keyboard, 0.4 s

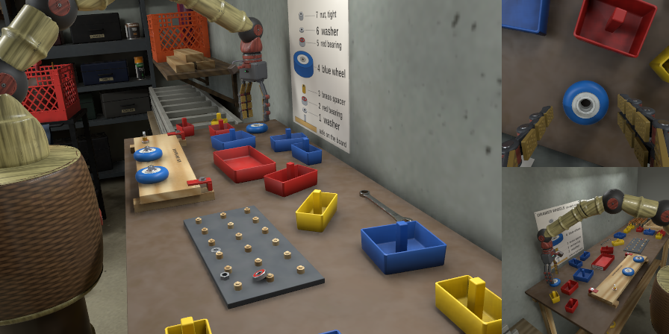R -6 329 1551, 0 100 0, -63 0 78, 90. Base. Camera 387, -2 31 95, 100 7 0

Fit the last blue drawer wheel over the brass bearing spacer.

> f29
